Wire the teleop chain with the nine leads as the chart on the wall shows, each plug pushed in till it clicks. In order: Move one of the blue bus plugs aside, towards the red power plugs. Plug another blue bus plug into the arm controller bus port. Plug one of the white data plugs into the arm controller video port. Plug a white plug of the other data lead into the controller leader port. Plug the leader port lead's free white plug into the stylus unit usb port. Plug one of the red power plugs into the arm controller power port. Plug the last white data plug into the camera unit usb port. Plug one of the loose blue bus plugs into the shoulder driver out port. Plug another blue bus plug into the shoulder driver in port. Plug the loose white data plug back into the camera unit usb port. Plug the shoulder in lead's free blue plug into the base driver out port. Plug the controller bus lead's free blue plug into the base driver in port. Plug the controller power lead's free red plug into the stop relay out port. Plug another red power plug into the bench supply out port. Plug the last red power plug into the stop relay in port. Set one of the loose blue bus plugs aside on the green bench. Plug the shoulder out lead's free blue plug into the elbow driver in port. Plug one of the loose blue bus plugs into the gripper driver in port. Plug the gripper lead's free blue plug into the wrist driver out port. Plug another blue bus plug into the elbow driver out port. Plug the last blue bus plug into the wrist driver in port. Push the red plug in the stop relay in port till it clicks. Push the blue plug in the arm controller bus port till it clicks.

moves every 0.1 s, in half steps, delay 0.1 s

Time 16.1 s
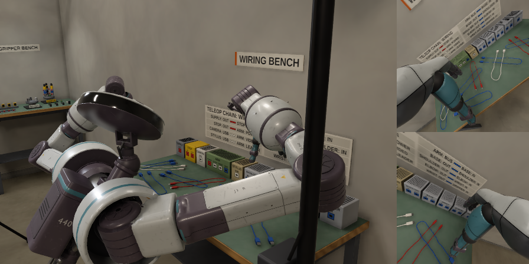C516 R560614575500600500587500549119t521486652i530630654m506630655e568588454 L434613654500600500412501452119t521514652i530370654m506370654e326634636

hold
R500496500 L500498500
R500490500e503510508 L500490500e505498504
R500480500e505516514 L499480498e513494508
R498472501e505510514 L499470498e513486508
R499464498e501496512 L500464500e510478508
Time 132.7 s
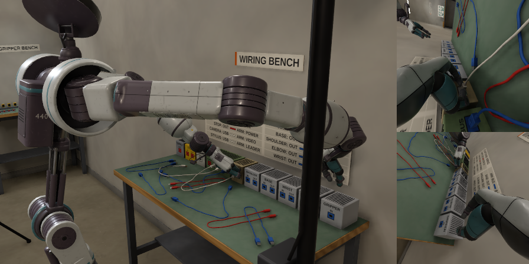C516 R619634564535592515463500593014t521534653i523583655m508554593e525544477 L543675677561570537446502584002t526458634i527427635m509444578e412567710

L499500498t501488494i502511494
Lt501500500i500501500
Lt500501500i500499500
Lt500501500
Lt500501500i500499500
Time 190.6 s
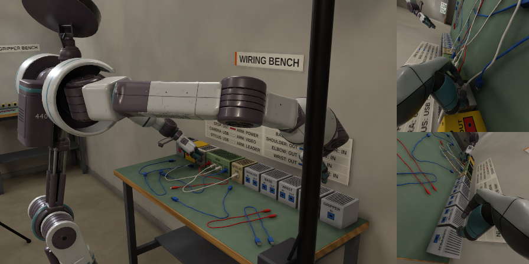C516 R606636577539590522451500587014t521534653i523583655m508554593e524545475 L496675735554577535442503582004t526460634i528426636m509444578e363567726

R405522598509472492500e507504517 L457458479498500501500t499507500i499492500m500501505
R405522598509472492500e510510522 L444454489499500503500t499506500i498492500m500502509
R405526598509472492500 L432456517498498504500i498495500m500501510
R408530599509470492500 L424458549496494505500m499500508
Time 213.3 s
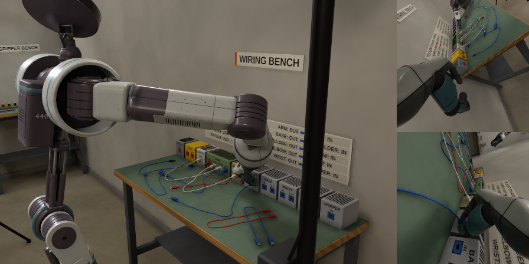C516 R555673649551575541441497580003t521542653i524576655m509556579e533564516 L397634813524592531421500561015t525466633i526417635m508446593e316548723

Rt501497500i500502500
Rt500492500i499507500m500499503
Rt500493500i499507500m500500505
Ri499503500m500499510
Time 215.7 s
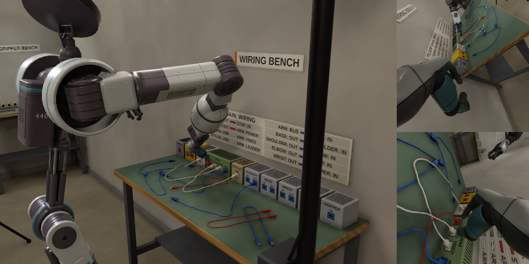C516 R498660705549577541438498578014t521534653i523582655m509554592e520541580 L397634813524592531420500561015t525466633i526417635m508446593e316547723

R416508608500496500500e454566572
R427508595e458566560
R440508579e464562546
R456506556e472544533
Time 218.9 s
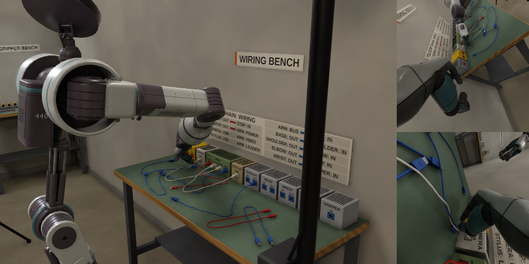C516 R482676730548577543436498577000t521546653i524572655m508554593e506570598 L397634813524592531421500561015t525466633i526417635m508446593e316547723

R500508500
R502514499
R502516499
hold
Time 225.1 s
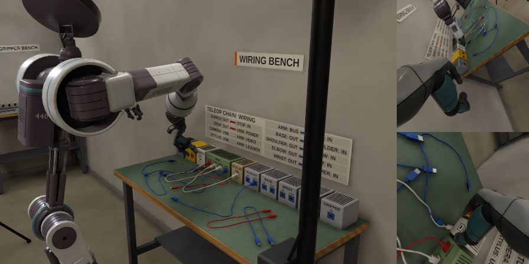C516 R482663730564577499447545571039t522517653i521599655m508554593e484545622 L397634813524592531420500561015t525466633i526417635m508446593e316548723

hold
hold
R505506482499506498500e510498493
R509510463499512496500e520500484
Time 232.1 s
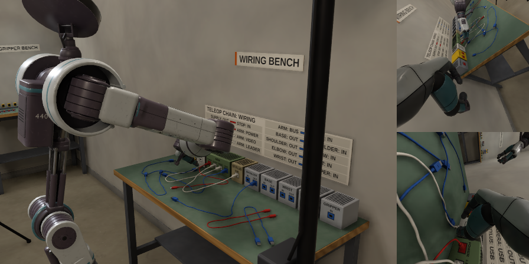C516 R485674718554570546437498577014t521534653i523582654m508554593e513595574 L397634813524592531421500561015t525466633i526417635m508446593e316548723

hold
hold
hold
hold
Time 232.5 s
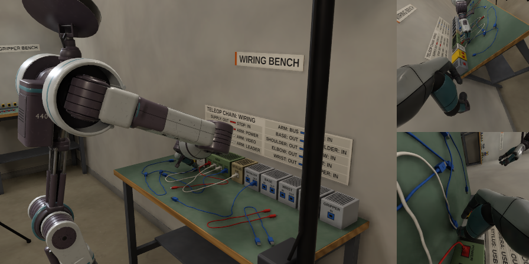C516 R484676719553570547435498576014t521534653i523582654m508554593e512596574 L397634813524592531421500561015t525466633i526417635m508446593e316548723

hold
R501500502
hold
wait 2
R502506499500502500500t500502500i500498500
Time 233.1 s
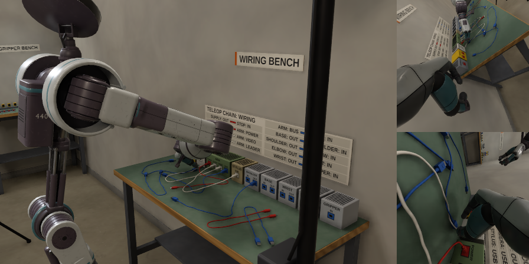C516 R485676719553570547435498576014t521534653i523582654m508554593e512596574 L397634813524592531421500561015t525466633i526417635m508446593e316548723

R502514499497506499500t500504499m500500499
R502520499497508499500t500502500i499500500m500500499
R500518500500506500500i500501500
R499520498500504500500t500504499i500497499m500500499
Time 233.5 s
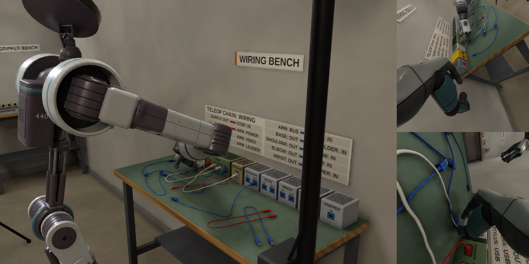C516 R485678719555571544439499579011t521537653i523581655m508554592e511598575 L397634813524592531421500561015t525466633i526417635m508446593e316548723

R499518498t500499500i500499500m500500501
R500510500t501502500i500499500m500500501
R500502500t501505499i500497499m500500498
Rt501510498i501492498m500499496
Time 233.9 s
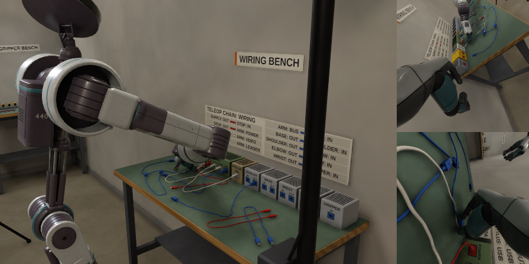C516 R485681718556571544439499580009t521538653i523580654m509554593e510601575 L397634813524592531421500561015t525466633i526417635m508446593e316548723

R501502502t500497501i500501501m500500501
Rt499493501
Rt499492501i499505501
Rt500496500
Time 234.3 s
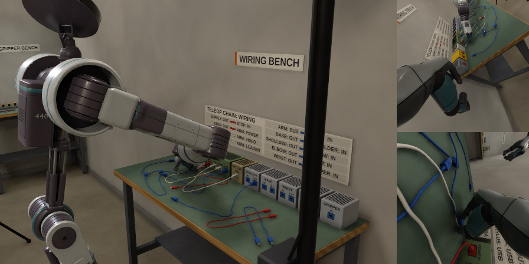C516 R485681718556571544439499580009t521537653i523578655m509554593e509601575 L397634813524592531421500561015t525466633i526417635m508446593e316547723

R500502500t501500500i499504501
Rt500501500
Rt500505500i500499500
R500500500t500505500i501495500
Rt500505500i501494500
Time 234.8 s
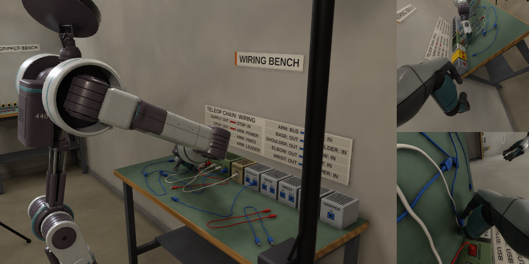C516 R485681718556571544439498580011t521536653i523581655m509555593e510601574 L397634813524592531421500561015t525466633i526417635m508446593e316548723

Rt500504500i501494500
Rt500504500i501493500
Rt500505500i500498499
Rt500505500
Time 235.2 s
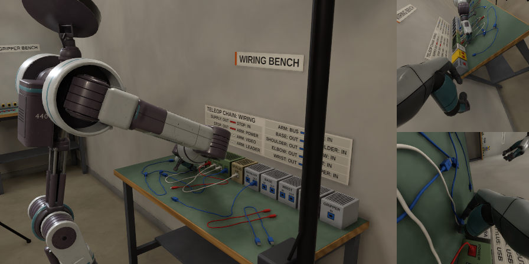C516 R485681718555571544439498579004t522541653i523576656m509555593e510601574 L397634813524592531421500561015t525466633i526417635m508446593e316548723

Rt500503499i501492498m500500499
Rt500508497i502486497m500500497
Rt501512495i503481495m500499496
Rt501514495i503482494m500500496
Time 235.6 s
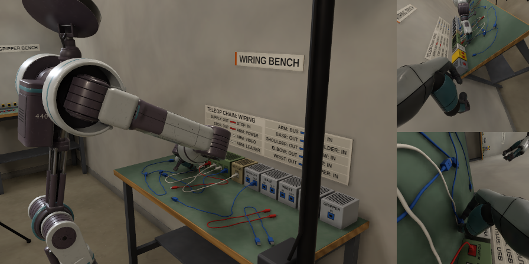C516 R485681718556571544439498580002t521542653i524575656m509555592e510601574 L397634813524592531421500561015t525466633i526417635m508446593e316548723

Rm500500496
Rm500500496
R500500500m500500496
R497500499m500500496
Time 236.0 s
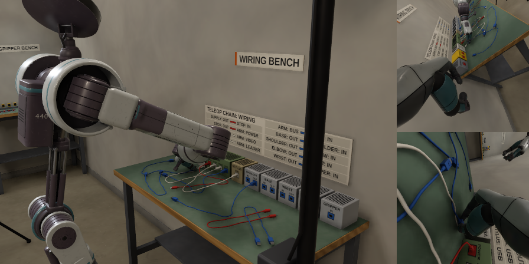C516 R485681718556571544439498580001t521543653i524574655m509554587e510601574 L397634813524592531421500561015t525466633i526417635m508446593e316548723

R493498500t502513496i503484495m500500496
R488496501t501509498i502489497m500500496
R484494501t501506499i501491498m500500496
R484492501m500501498
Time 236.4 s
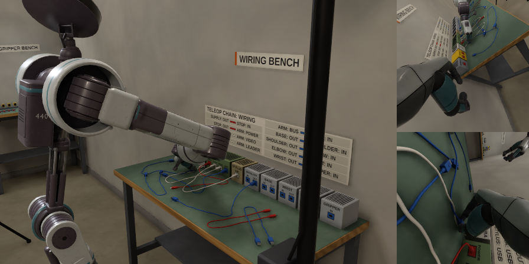C516 R484680718556571544439499580001t521543653i524573655m509555582e509601575 L397634813524592531421500561015t525466633i526417635m508446593e316548723

R485490503
R488484503
R491478504
R497476502
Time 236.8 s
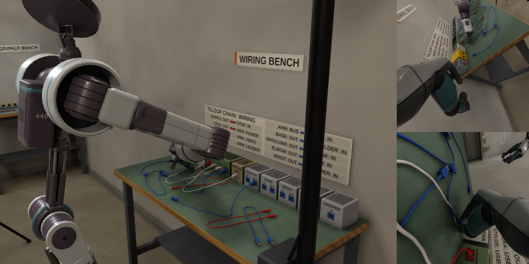C516 R481678719556571544439499579002t521541653i524573656m509555580e509601575 L397634813524592531421500561015t525466633i526417635m508446593e316548723

R498476501
R500478500
R500486500
R500494500
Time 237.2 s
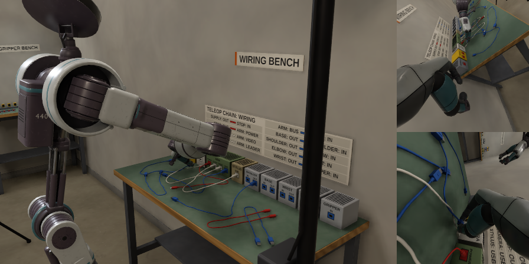C516 R480673719556571544439499579002t521541653i524573656m509555580e510598576 L397634813524592531421500561015t525466633i526417635m508446593e316548723

hold
hold
hold
hold
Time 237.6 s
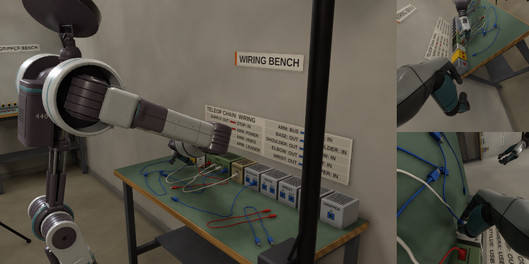C516 R480672719556571544439499580002t521541653i524573656m509555580e511598576 L397634813524592531421500561015t525466633i526417635m508446593e316548723

hold
R502486484
R503472469
R506460448e535472455
R508458429499502503500
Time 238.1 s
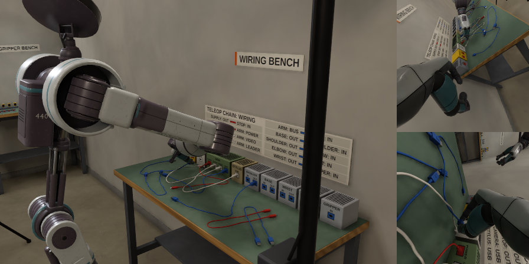C516 R481669715556571544439499579002t521541653i524573656m509555580e513596573 L397634813524592531421500561015t525466633i526417635m508446593e316548723

R517458414499508503500t501509498i502490497
R526462407498514504500t501510497i502489496m500500499
R540470405497526502500t501512497i502487496e525498420
R553474411498536501500t501513496i502486495e516506427
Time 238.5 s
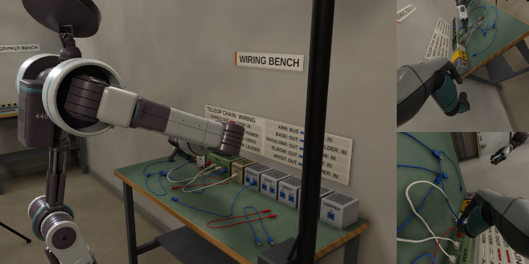C516 R485661697557572540445498583002t521542653i524573655m509555579e520593559 L397634813524592531421500561015t525466633i526417635m508446593e316548723

R561482415498544501500t501514496i502485495e510516436
R568486418498548501500t502515495i503484494e505518443
R570490418498548501500e503516447
R574490421500542500500i503484495e505506443
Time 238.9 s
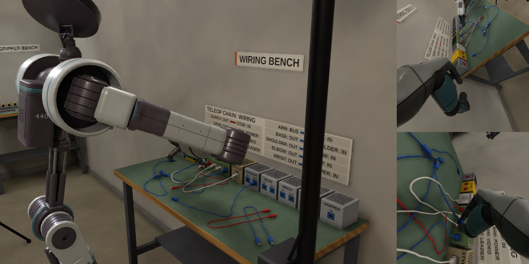C516 R498657679565574521472498596001t521542653i524573655m509555579e523595545 L397634813524592531421500561015t525466633i526417635m508446593e316548723

R577496421498528501500e509494431
R583504422498512501500e515482415
R589508425498488501500t501511497i502486495e519460393
R592518428498466501500t501510498i501487496e519442381
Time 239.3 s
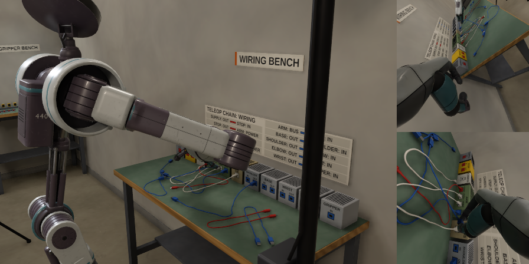C516 R514656664566574510487498599001t521543653i525573656m509555579e525594530 L397634813524592531421500561015t525466633i526417635m508446593e316547723

R593522434499450503500t501509498i501488496e519422388
R590524444499444503500t501511497i501487496e520406416
R583522466499450506500t501513496i502486495
R574516488499460506500t501514496i502484495
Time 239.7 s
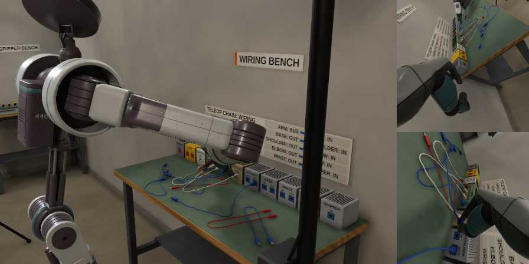C516 R532661652559574531455499589002t521542653i524573656m509555579e529580509 L397634812524592531421500561015t525466633i526417635m508446593e316548723

R559510508499474503500
R542508515499486503500i503484495
R521504513499494503500t501512496i502486495
Rt501511497i502487496
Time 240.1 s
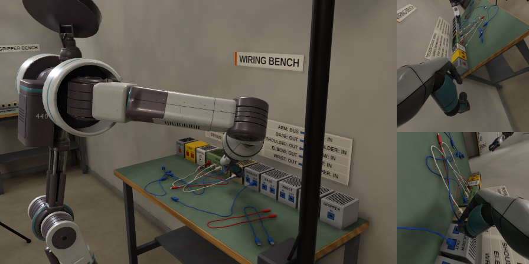C516 R542663654552576540441498580001t521542653i524573656m509555579e533565513 L397634813524592531420500561015t525466633i526417635m508446593e316548723

Rt501509497i502489496
Rt501507498i501492497
R500500500
Ri501492498m500500501
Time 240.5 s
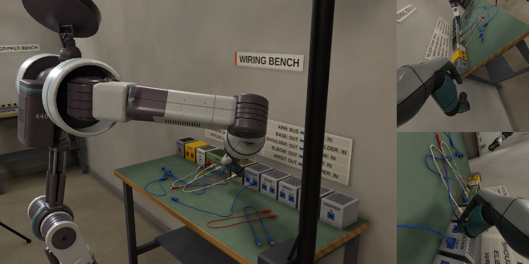C516 R542663654551576540440497580002t521541653i524573655m509555579e533563514 L397634813524592531421500561015t525466633i526417635m508446593e316548723

hold
hold
hold
hold
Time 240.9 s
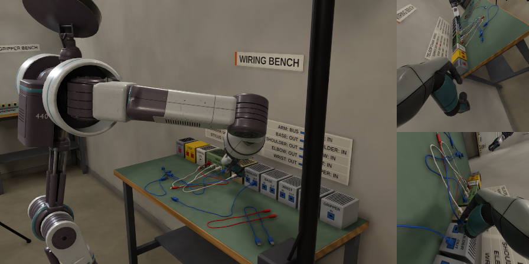C516 R542663654551576540440498580002t521542653i524573656m509555579e533563514 L397634813524592531421500561015t525466633i526417635m508446593e316548723

hold
hold
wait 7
R499516503
R499532506499500498500
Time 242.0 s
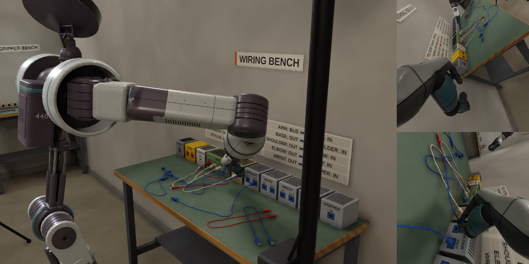C516 R543663654551576540441498580002t521542653i524573656m509555579e533563515 L397634813524592531421500561015t525466633i526417635m508446593e316548723

R497542507
R501536509501502497500
R507526507
R509520506i501490497
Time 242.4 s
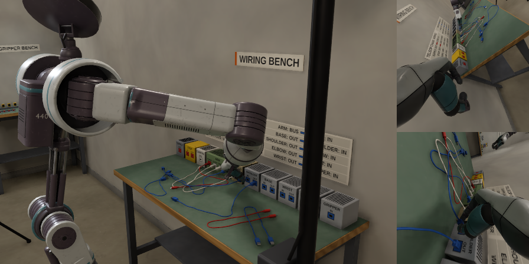C516 R543671656552575540441498581002t521542653i524573656m509555579e532569516 L397634813524592531420500561015t525466633i526417635m508446593e316548723

Ri501491497
R502504503
hold
hold
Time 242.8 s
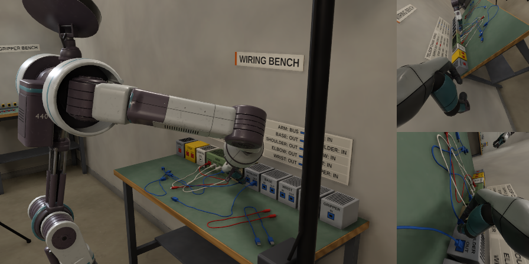C516 R544673657553575540441498581002t521542653i524573655m509555580e532572517 L397634813524592531421500561015t525466633i526417635m508446593e316548723

hold
hold
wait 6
R500498500499500503500
R504496502497500507500
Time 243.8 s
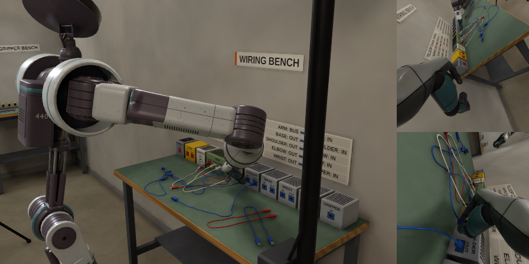C516 R544673657553575540441498581002t521542653i524573655m509555580e532572517 L397634813524592531421500561015t525466633i526417635m508446593e316548723

R508494504497500507500
R508498504t500507498i502491497
R506502501
R507500503
